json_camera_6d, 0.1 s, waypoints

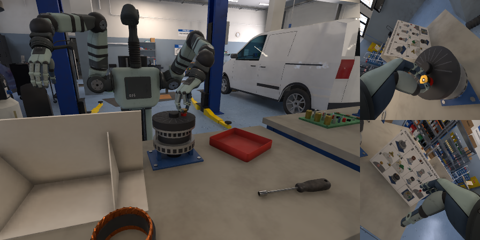R -442 -125 611, -1 94 33, 32 31 -89, 81, tips 13 -10 103, 18 89 104, 3 90 105, -11 90 102. L 15 -44 685, 0 95 32, 73 -22 65, 18, tips 13 -24 104, 20 -54 106, 5 -55 105, -9 -35 50. Base. Camera 384, 1 -95 -33
{"right": {"position": [-0.442, -0.125, 0.611], "rotation": [0.948, -0.100, 0.303, 0.319, 0.314, -0.894], "gripper": 0.081, "thumb": [0.013, -0.010, 0.103], "index": [0.018, 0.089, 0.104], "middle": [0.003, 0.090, 0.105], "ring": [-0.011, 0.090, 0.102]}, "left": {"position": [0.015, -0.044, 0.685], "rotation": [-0.688, -0.237, 0.686, 0.726, -0.220, 0.652], "gripper": 0.018, "thumb": [0.013, -0.024, 0.104], "index": [0.020, -0.054, 0.106], "middle": [0.005, -0.055, 0.105], "ring": [-0.009, -0.035, 0.050]}, "base": [0.000, 0.000, 0.000]}

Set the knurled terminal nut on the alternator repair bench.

{"right": {"position": [-0.443, -0.126, 0.612], "rotation": [0.948, -0.100, 0.303, 0.319, 0.312, -0.895], "gripper": 0.081, "thumb": [0.013, -0.010, 0.103], "index": [0.018, 0.089, 0.104], "middle": [0.003, 0.090, 0.105], "ring": [-0.011, 0.090, 0.102]}, "left": {"position": [0.015, -0.044, 0.686], "rotation": [-0.816, -0.190, 0.545, 0.578, -0.262, 0.773], "gripper": 0.003, "thumb": [0.014, -0.034, 0.102], "index": [0.019, -0.047, 0.104], "middle": [0.005, -0.051, 0.104], "ring": [-0.009, -0.034, 0.050]}, "base": [0.000, 0.000, 0.001]}
